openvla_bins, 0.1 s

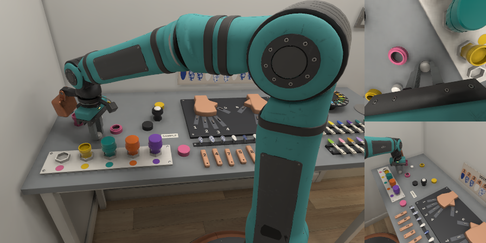R -289 40 781, -5 81 59, -23 56 -79, 24. Camera 527, 5 -81 -59

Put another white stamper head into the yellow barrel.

128 121 114 128 128 128 48
